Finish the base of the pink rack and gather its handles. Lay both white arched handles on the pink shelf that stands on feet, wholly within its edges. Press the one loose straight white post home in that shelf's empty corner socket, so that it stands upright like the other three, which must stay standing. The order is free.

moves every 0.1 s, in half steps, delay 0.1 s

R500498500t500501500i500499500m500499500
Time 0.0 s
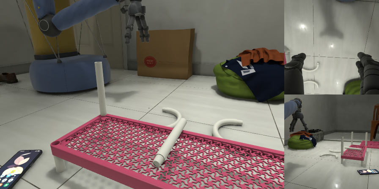C519 R494504492501600500547500588152t500408677i515590678m485590678e374484514

R502498484500502500500t500509500i500491500m500491500
R506498455500508500500t500512500i500488500m500488500
R510498426500516500500t500511499i500489499m500489499
R514496407500524498500t500508499i500490499m500490499
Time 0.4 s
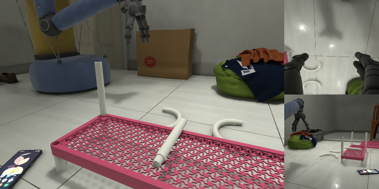C519 R496504480501600500554499584134t500421677i515577678m485577678e376484512

R515498399500530498500t500507500i500489500m500489500
R517498397500534498500t500506500i500488500m500488500
R516496395500534498500t500506500i500488500m500488500
R514496395500534498500t500507500i500488500m500488500
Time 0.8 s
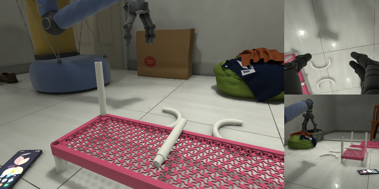C519 R499505460502600502571498570114t500428677i515565678m485565678e384482506

R514496395498536498500t500508500i500488500m500488500
R517496397498536498500t500508500i500488500m500488500
R515498397500534498500t500509500i500488500m500488500
R515498397500536498500t500509500i500488500m500488500
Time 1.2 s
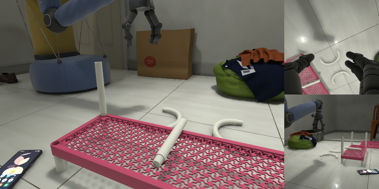C519 R502505438503600502587496549090t500438677i515550678m485550678e392478496

R517496397498536498500t500510500i500489500m500489500
R515496397498534498500t500510500i500495500m500495500
R515496397500534498500t500510500i500496500m500496500
R517496397500536498500t500512500
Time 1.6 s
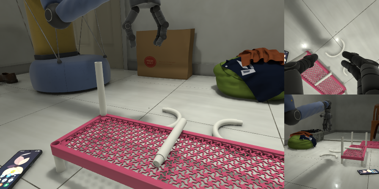C519 R505505415504600502597495525069t500450677i515541678m485541678e400473486

R516496395498536498500t500502500i500497500m500497500
R514496395498536498500t500510498i500490498m500490498
R515496399500534498500t500502500i500499500m500499500
R515496397498534498500t500511498i500494499m500494499
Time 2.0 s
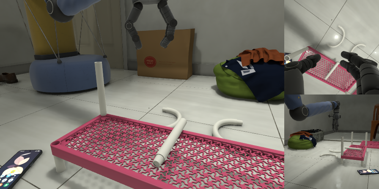C519 R509505390506600502600494496054t500459676i515536677m485536677e409466474

R515496397498536498500t500500501i500505501m500505501
R514496395497536496500
R517494397497536496500
R515494399498534498500
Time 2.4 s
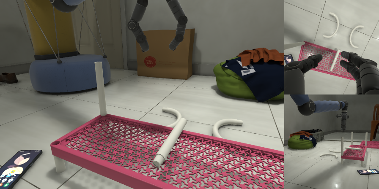C519 R513505367507600500595493469057t500459677i515539678m485539678e419455462

R515494403500530498500
R513496414500526498500
R511496428498518498500e542438454
R508494440496512501500
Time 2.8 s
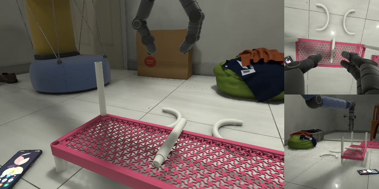C519 R515505349508600500588493453058t500459677i515539678m485539678e429442451

R507494463
R504496483
R500496498
hold
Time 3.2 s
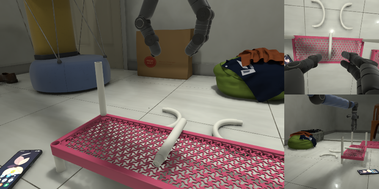C519 R516505346508600499588493452058t500459677i515539678m485539678e431437447

hold
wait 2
R498494502
R498492502
hold
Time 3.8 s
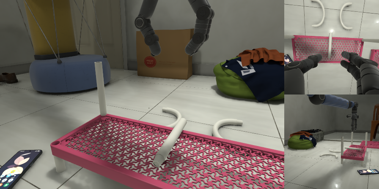C519 R516505346508600499588493452058t500459677i515539678m485539678e431438447

hold
hold
R500500500
R500510500e506506497
R500522502e506522497
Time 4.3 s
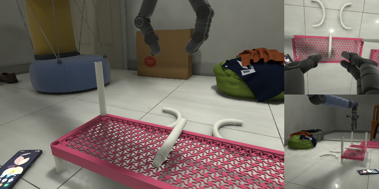C519 R516505345508600499588493452058t500459677i515539678m485539678e431438447

R498534502e504536497
R500540500e504538499
R500548500e506538499
R500546500e506538499
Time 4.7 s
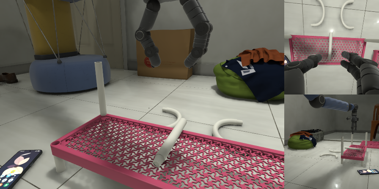C519 R516516346508600499588493452058t500459677i515539678m485539678e431447447

R498544502e504540499
R498540502e504538499
R500536502e504538497
R500536500e504538497
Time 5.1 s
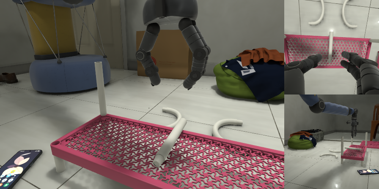C519 R516525346508600499588493452058t500459677i515539678m485539678e431456447

R498538500e504538497
R498538500e504538497
R500536502e504538497
R500538502e504538497
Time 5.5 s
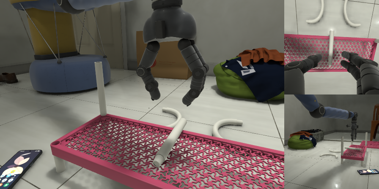C519 R516534346508600499588493452058t500459677i515539678m485539678e431466447

R500538500e504538497
R500536500e502540498
R500530500e502540498
R498520500e502530498
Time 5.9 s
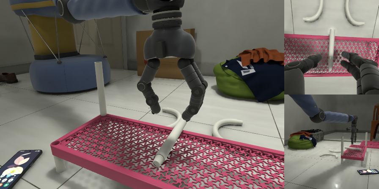C519 R516543346508600499588493452058t500459677i515539678m485539678e431475447

Re504512497
hold
hold
hold
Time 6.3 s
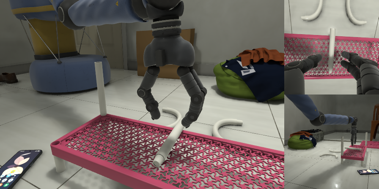C519 R516544345508600499588493452058t500459677i515539678m485539678e431477447

hold
R502522498t500504500i500497500m500497500
R501546496498500500500t500505500i500495500m500495500
R500556498t500505500i500495500m500495500
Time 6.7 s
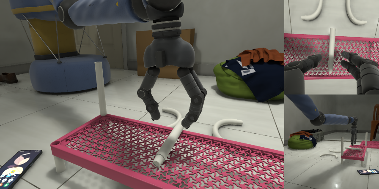C519 R516550345507600499588493452053t500462677i515537678m485537678e432476447

R500548500t500506500i500495500m500495500
R500536500t500506500i500495500m500495500
R500522502t500506500i500495500m500495500
R500508502t500506500i500495500m500495500
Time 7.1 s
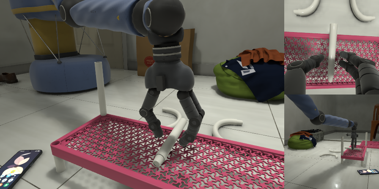C519 R516558345507600498588493452042t500468677i515532678m485532678e433475447

Rt500506500i500495500m500495500
Rt500505500i500495500m500495500
Rt500505500i500495500m500495500
Rt500505500i500495500m500495500
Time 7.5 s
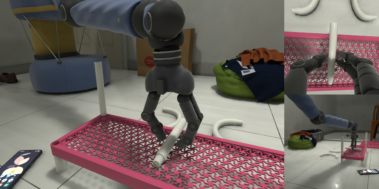C519 R516559345507600498588493452029t500475677i515526678m485526678e434475447

Rt500505500i500495500m500495500
Rt500505500i500495500m500495500
Rt500505500i500495500m500495500
Rt500501500i500499500m500499500
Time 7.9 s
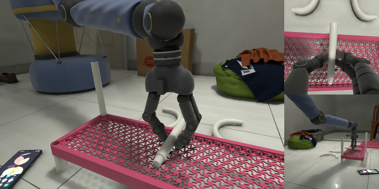C519 R516559345507600498588493452020t500479677i515521678m485521678e433475447

Rt500509496i500493497m500493497
Rt500519491i500486494m500486494
Rt500526487i500480492m500480492
Ri500481493
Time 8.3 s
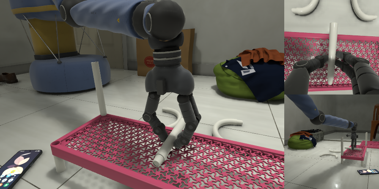C519 R516559345507600498588493453016t500481676i515520677m485520677e433475447

Rt500524489
R498494500
R491478495497508494500
R485464490494516489500
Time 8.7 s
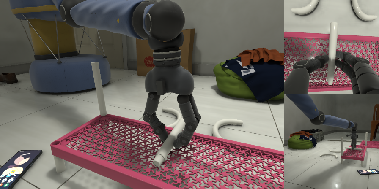C519 R516559345508600498587492452016t500481676i515520677m485520677e433477448

R478462485494524483500
R474468483493528481500
R472472484493528479500
R472478488493528479500
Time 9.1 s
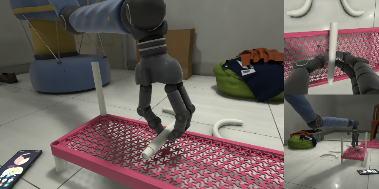C519 R511551341522597490573477436016t500481676i515520677m485520677e429486457

R470480488491528479500
R468482490491528477500
R468480490491526477500
R467482492491526477500
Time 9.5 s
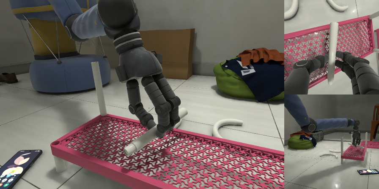C519 R505548338534592480556463426016t500481676i515520677m485520677e431492469

R467482492491526477500
R467484492491526477500
R467482494491526477500
R467484496491526477500
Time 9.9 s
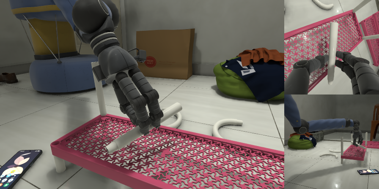C519 R498545336545583468533451420016t500481676i515520677m485520677e438492484

R465484497491524475500
R463484497491524475500
R464484499490524473500e565454546
R464486501490524473500e566448538
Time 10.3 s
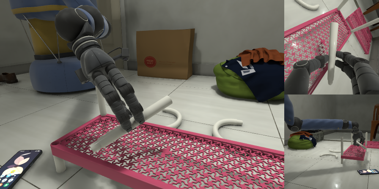C519 R490541335553572454508442419016t500481676i515520677m485520677e451485496

R464486503492524473500
R464486503492524473500
R464486503492522473500
R462486505492522473500
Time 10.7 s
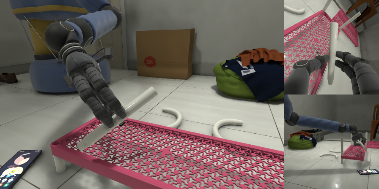C519 R481539335558555440479439424016t500481676i515520677m485520677e463473500

R461486507492522473500
R463486507492520471500
R463488507494520471500
R461488507494520471500e514470470
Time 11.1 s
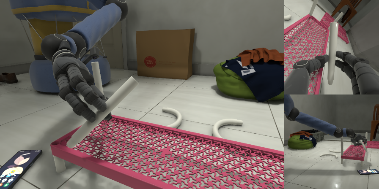C519 R473536336557540428455442432016t500481676i515520677m485520677e469464498

R461488509494520469500
R461488509496520468500
R463490511496518468500
R461490511496518468500
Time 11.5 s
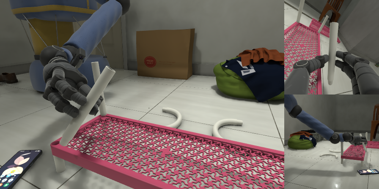C519 R465534338554526420436452440016t500481676i515520677m485520677e471460492

R461490513496518468500e493500477
R464490515498516468500e493500479
R464492517498516468500e494504485
R462494517500518468500e494506489
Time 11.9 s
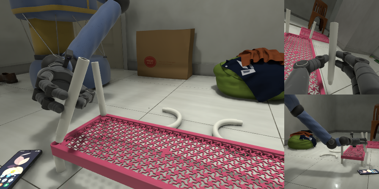C519 R457532341548513413419468450016t500481676i515520677m485520677e471459489

R462494517500518468500e494504489
R460496519500516468500e493506495
R457504524502516469500e488524518
R457508526502514471500e488532528
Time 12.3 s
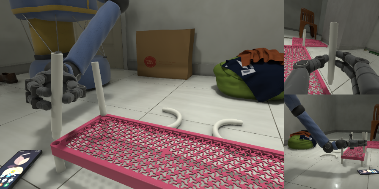C519 R448532345539503408408489461016t500481676i515520677m485520677e470461489

R467518523502508482500e484530518
R478520513e482532517
R489514508e484526516
hold
